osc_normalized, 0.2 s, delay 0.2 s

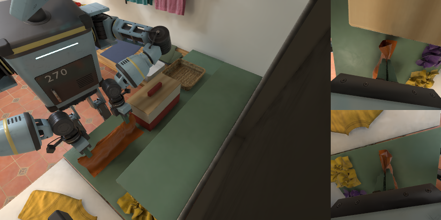R 414 -140 115, 21 4 -98, -97 -14 -22, 2. L 382 90 114, 21 3 -98, 97 14 21, 2. Base. Camera 872 -122 817, -44 45 -78, 70 71 1

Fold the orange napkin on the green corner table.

[-0.082, -0.014, -0.072, 0.009, -0.057, 0.000, 0.91, -0.083, -0.009, -0.072, 0.009, -0.054, 0.000, 1.00, 0.000, 0.000, 0.000]
